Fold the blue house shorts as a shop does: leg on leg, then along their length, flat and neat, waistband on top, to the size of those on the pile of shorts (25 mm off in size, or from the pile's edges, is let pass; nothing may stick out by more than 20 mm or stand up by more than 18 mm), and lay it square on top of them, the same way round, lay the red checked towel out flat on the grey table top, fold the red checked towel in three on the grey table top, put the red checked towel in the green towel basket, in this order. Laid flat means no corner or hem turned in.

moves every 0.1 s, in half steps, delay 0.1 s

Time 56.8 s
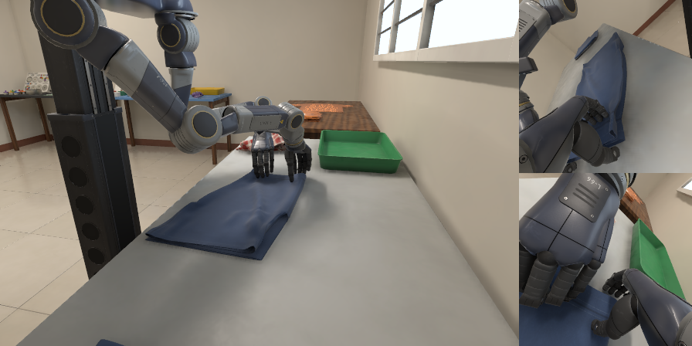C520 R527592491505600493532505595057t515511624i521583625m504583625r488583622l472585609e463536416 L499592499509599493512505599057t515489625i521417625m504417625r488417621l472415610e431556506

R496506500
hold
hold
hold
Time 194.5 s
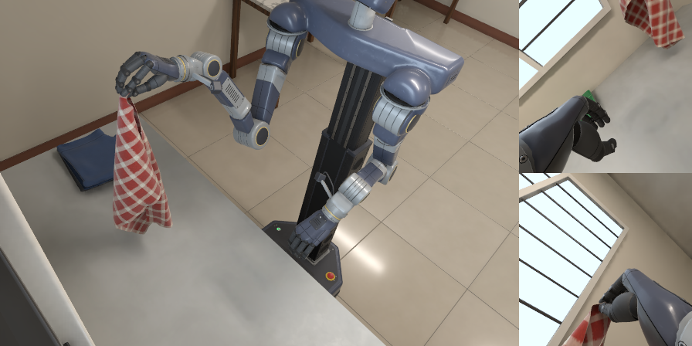C548 R438647439432537436473407475000t512542625i517551625m503552625r488547622l473549609e514719493 L553754413492600495583509556030t515475624i521431625m504431625r487431622l473429610e622739483

hold
hold
hold
hold
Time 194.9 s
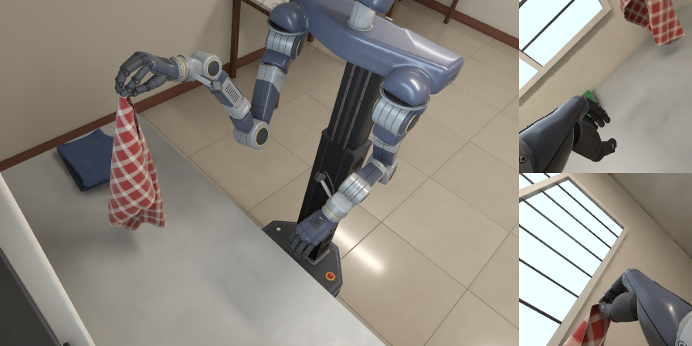C548 R438647439432537436473407475000t512542625i517551625m503552625r488547622l473549609e514719493 L553754413492600495583509556030t515475624i521431625m504431625r487431622l473429610e622739483

hold
hold
hold
hold
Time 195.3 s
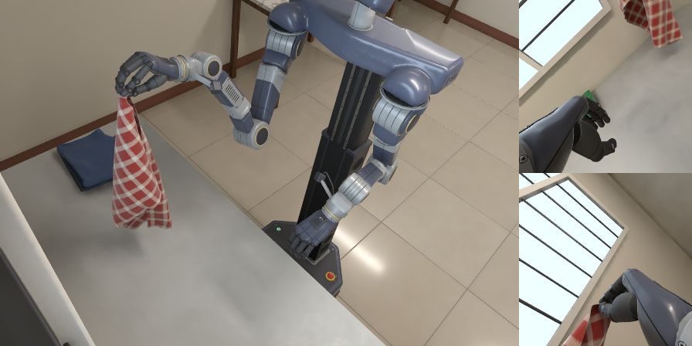C548 R438647439432537436473407475000t512542625i517551625m503552625r488547622l473549609e514719493 L553754413492600495583509556030t515475624i521431625m504431625r487431622l473429610e622739483

hold
hold
hold
hold
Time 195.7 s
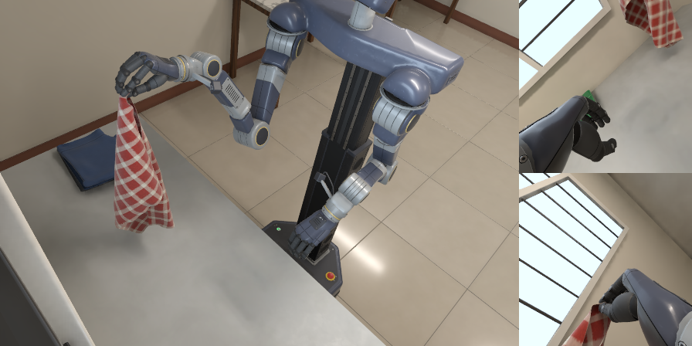C548 R438647439432537436473407475000t512542625i517551625m503552625r488547622l473549609e514719493 L553754413492600495583509556030t515475624i521431625m504431625r487431622l473429610e622739483

Le507500492
Le515500486
Le516500485
Le516498485
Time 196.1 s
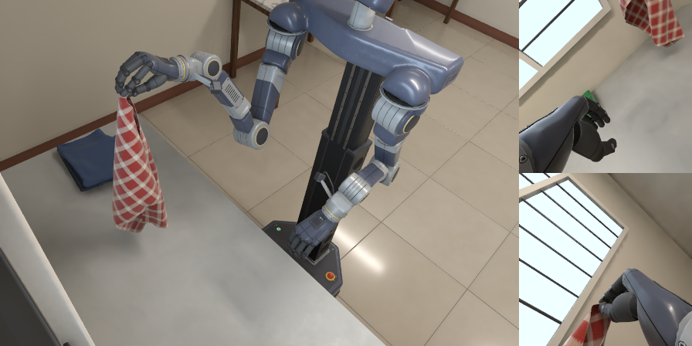C548 R438647439432537436473407475000t512542625i517551625m503552625r488547622l473549609e514719493 L553754413492600495583509556030t515475624i521431625m504431625r487431622l473429610e625739481

Le518498484
Le519498481
Le519498481
Le519496481
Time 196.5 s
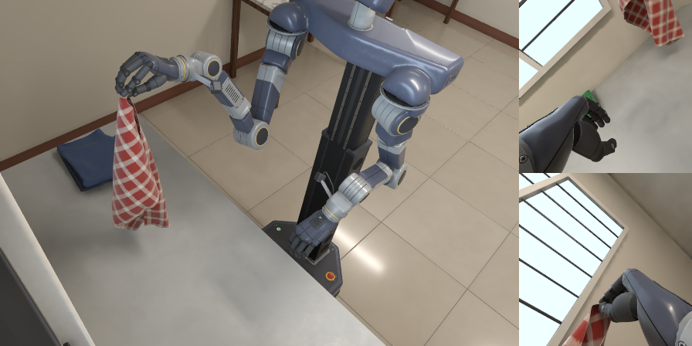C548 R438647439432537436473407475000t512542625i517551625m503552625r488547622l473549609e514719493 L553754413492600495583509556030t515475624i521431625m504431625r487431622l473429610e629738478

Le522496479
Lt500502500i500498500m500498500r500498500l500497500e523494478
R504500499496500498500 L498498501501496504500t500511500i500490500m500489500r500489500l500489500
R509504496492502493500 L497496500503492508500t500519500i500482500m500481500r500487501l500481499
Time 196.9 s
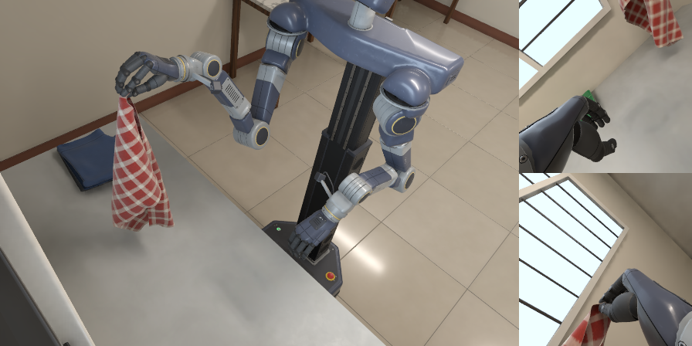C548 R438647438433537436472407476000t512542625i517551625m503552625r488547622l473549609e514719493 L552754413491600495582510557035t515478624i521428625m504428625r487428622l473425610e634737474

R512506493490504490500 L496494498504488512500t500524500i500476500m500481501r500480501l500479497
R514504492486504488500 L493494498504486515500m500483500r500483500
R517506490485502486500 L492494499506486515500r500487499l500493497e514494502
R519508489486504485500 L492494499506484515500
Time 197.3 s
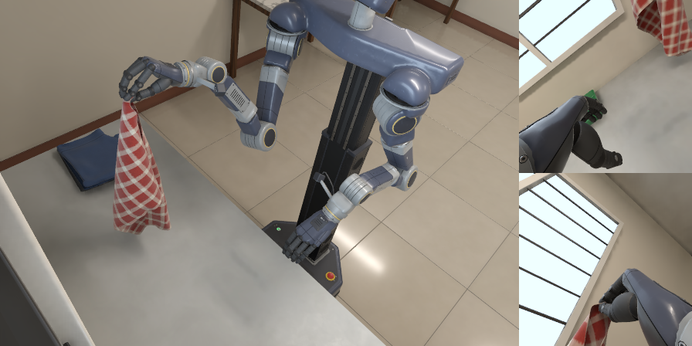C548 R441649436435537434463408485000t512542625i517551625m503552625r488547622l473549609e521719490 L550753413482598498575515565081t515501624i521404625m504406626r487406622l473405607e636736475

R518508487484504485500 L492494499506482518500
R518508487483504483500 L493494498507482520500l499497499
R519508489483504483500 L490492497505482521500
R519508486483506483500 L489492498505480521500
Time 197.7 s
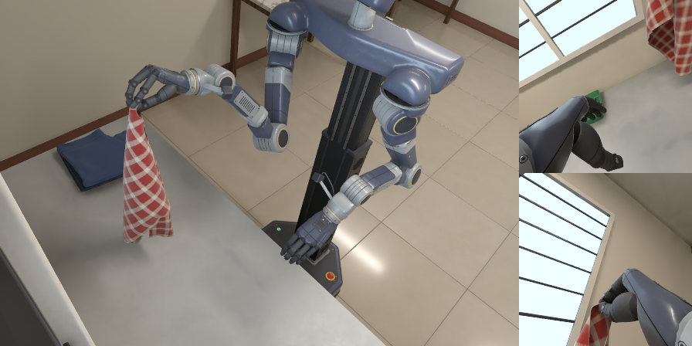C548 R445651432437536431451413498000t512542625i517551625m503552625r488547622l473549609e532718487 L548751412467595499562522575083t515502624i521404625m504404626r487404622l473404607e639734478

R521508485480506483500 L489492498508478521500
R523508483479504481500 L488492497509478523500
R523510483480504480500 L488492497508478524500
R523512483479506478500 L488492497507478522500
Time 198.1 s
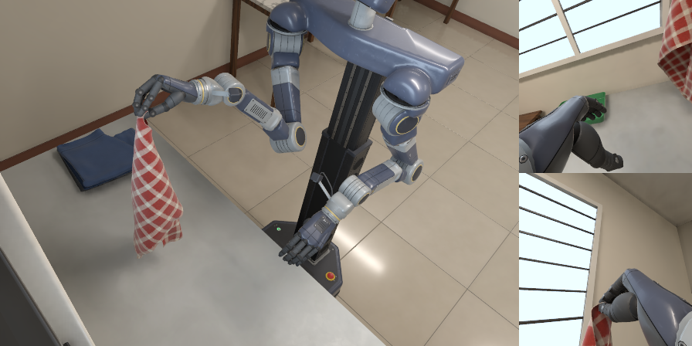C548 R449653428440534428439421513000t513542625i517551625m503552625r488547622l473549609e545713484 L544750410452588498544526586083t515502624i521404625m504404626r487404622l472403606e640733481

R523512483477506479500 L489492498507478522500
R523510483477506479500 L489492498508476524500
R524510485479506478500e564450490 L486494498509476523500
R523512483479506478500e555454494 L484494499509476523500
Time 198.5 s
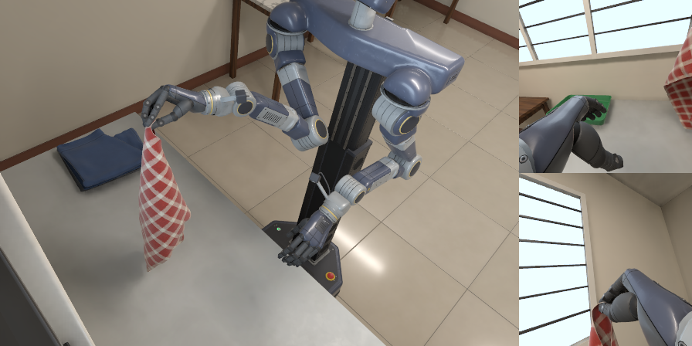C548 R455656423442531425429436528000t513542625i517551625m503552625r488547622l473549609e560704482 L541748409438578494523526594083t515502624i521404625m504404626r487404622l472403606e638733486

R523512483477506479500e539466499 L486492498508476524500
R523510483477504479500e524482502 L486492498508478524500
R521510485480504480500e512494503 L486494501508478524500
R519510486480506480500e505500504 L486494501508478524500
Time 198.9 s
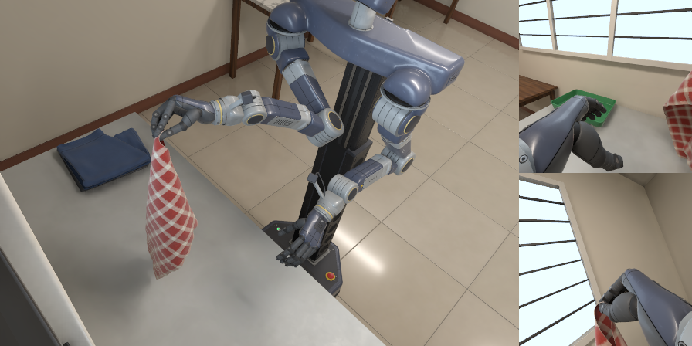C548 R460659418444528422421453540000t513542625i517551625m503552625r488547622l473549609e566699482 L537746408426566486501522597083t515502624i521404625m504404626r487404622l472403606e634733492

R520510487479506481500e502502503 L487494500509478523500
R520510487479506481500 L487494500508478521500
R519510486481504481500 L487494500507480520500
R519508486481504481500 L487494500507480520500
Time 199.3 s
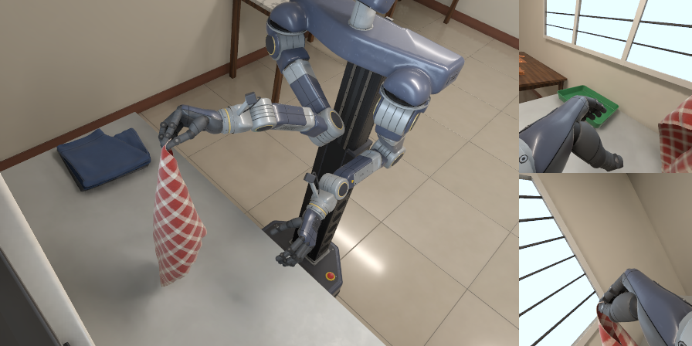C548 R464661414445524420417472549000t513542625i517551625m503552625r488547622l473549609e566699483 L534744407419554477482515597083t515502624i521404625m504404626r487404622l472403606e627732498

R518508487483504483500 L488494501507482520500
R516508488484502485500 L488494501506484518500
R517508490485502486500 L488496501505484516500e470498517
R516508491485504486500 L490494500505484516500
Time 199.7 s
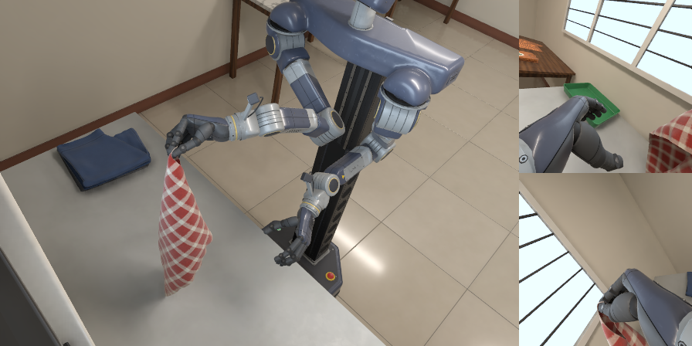C548 R468663411445520419416489554000t513542625i517551625m503552625r488547622l473549609e567699483 L531743406416544468468507594083t515502624i521404625m504404626r487404622l472403606e619732503

R514506492488502487500 L491496502506486515500
R512504493490502490500 L493496500504488512500e485500504
R509502496492502493500 L497496502502492509500
L500498503
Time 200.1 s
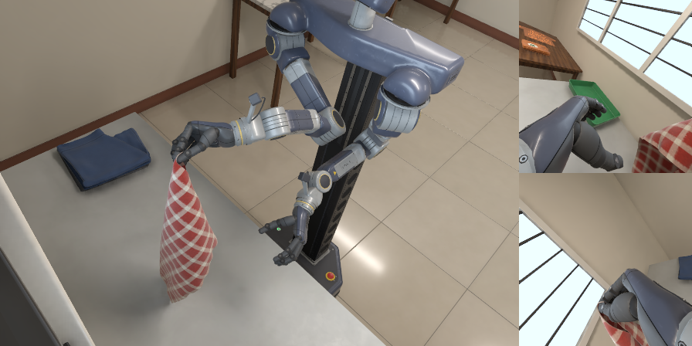C548 R471664408445518418417500556000t513542625i517551625m503552625r488547622l473549609e567698483 L529742405416537462459500591083t515502624i521404625m504404626r487404622l472403606e615731505

hold
hold
hold
hold
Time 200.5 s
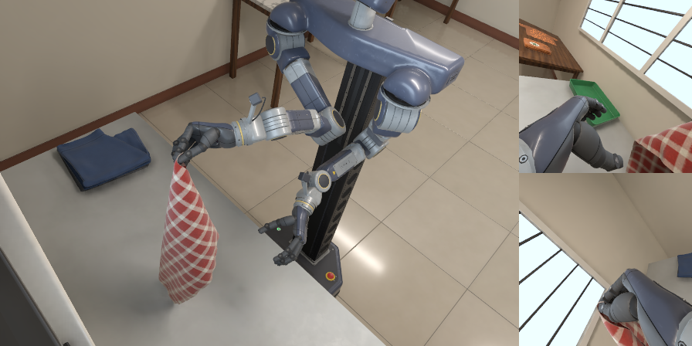C548 R471664408445518418417500556000t513542625i517551625m503552625r488547622l473549609e567698483 L529742405415537462459500591083t515502624i521404625m504404626r487404622l472403606e615731505

L500498503
R499500506
L501498504
hold
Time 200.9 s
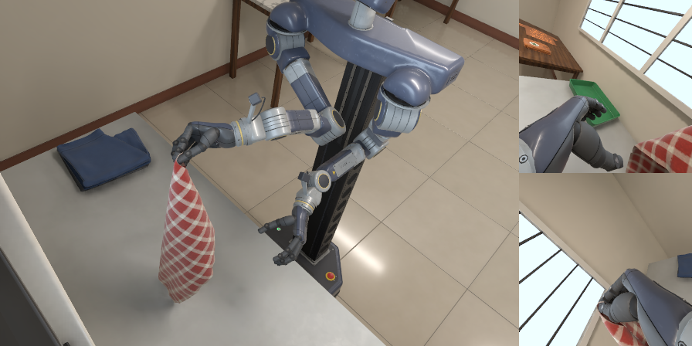C548 R470665409445518418417500556000t513542625i517551625m503552625r488547622l473549609e567698483 L529742405415537462459500591083t515502624i521404625m504404626r487404622l472403606e615731505

hold
hold
hold
hold
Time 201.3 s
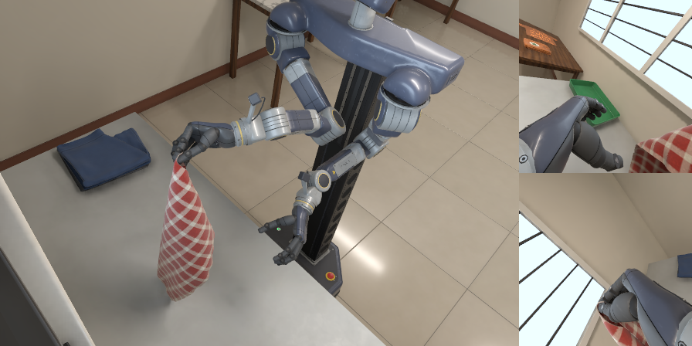C548 R470665409445518418417500556000t513542625i517551625m503552625r488547622l473549609e567698483 L529742406415537462459500591083t515502624i521404625m504404626r487404622l472403606e615731505

hold
hold
hold
hold
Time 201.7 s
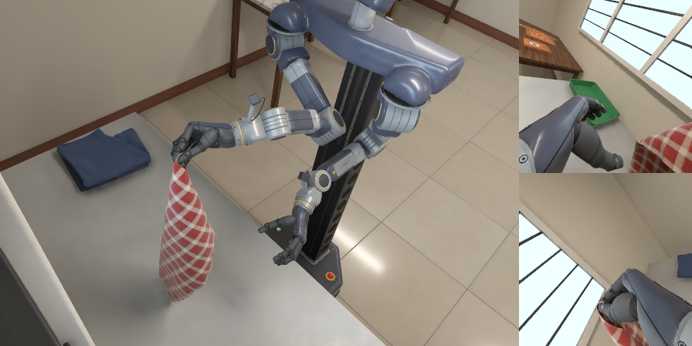C548 R470665409445518418417500556000t513542625i517551625m503552625r488547622l473549609e567698483 L529742406415537462459500591083t515502624i521404625m504404626r487404622l472403606e615731505

hold
hold
hold
hold
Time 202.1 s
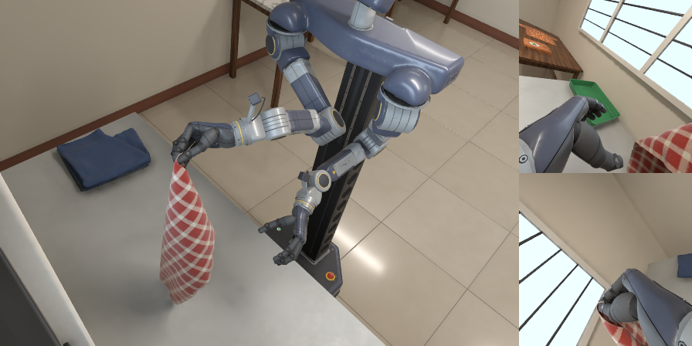C548 R470665409445518418417500556000t513542625i517551625m503552625r488547622l473549609e567698483 L529742406415537462459500591083t515502624i521404625m504404626r487404622l472403606e615731505

hold
hold
hold
hold
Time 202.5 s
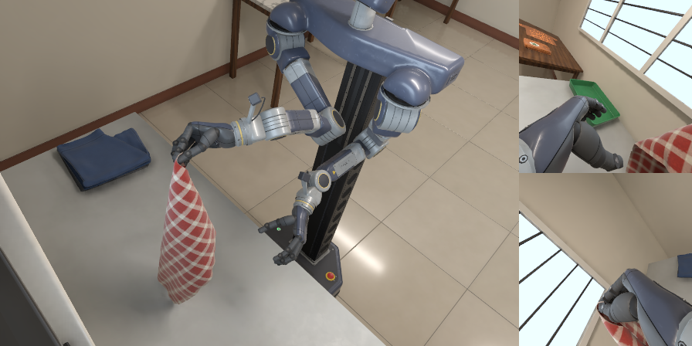C548 R470665409445518418417500556000t513542625i517551625m503552625r488547622l473549609e567698483 L529742406415537462459500591083t515502624i521404625m504404626r487404622l472403606e615731505

hold
hold
hold
hold
